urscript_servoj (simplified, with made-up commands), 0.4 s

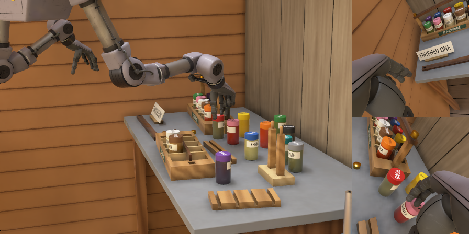R joints 16 9 80 21 -61 -20, 568 -310 131, -1 1 -100, 96 27 0, 62, tips 15 8 124, 24 86 126, 5 85 125, -11 40 66, -27 38 59. L joints -13 12 135 7 -85 8, 385 300 266, 0 0 -100, -100 0 0, 96, tips 15 12 123, 26 -105 124, 5 -106 125, -16 -106 122, -40 -102 103. Torso joints 654. Base. Camera -840 -1558 588, 67 70 -24, 72 -69 -3
right: servoj([0.2805, 0.1635, 1.3892, 0.3742, -1.0646, -0.3506])
right: rq_move(90)
right: set_thumb([0.015, 0.008, 0.124])
right: set_index([0.024, 0.086, 0.126])
right: set_middle([0.005, 0.085, 0.125])
right: set_ring([-0.011, 0.040, 0.066])
right: set_little([-0.027, 0.038, 0.059])
left: servoj([-0.2188, 0.2027, 2.3514, 0.1292, -1.4753, 0.1419])
left: rq_move(0)
left: set_thumb([0.015, 0.012, 0.123])
left: set_index([0.026, -0.105, 0.124])
left: set_middle([0.005, -0.106, 0.125])
left: set_ring([-0.016, -0.106, 0.122])
left: set_little([-0.040, -0.102, 0.103])
set_torso([0.654])
set_base([0.000, 0.000, 0.0000])

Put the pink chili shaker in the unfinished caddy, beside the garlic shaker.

right: servoj([0.5350, 0.1476, 0.9867, 0.4173, -0.9360, -0.4923])
right: set_thumb([0.015, 0.009, 0.124])
right: set_middle([0.005, 0.086, 0.125])
left: servoj([-0.2210, 0.2067, 2.3526, 0.1331, -1.4752, 0.1454])
set_base([0.000, 0.000, -0.0001])
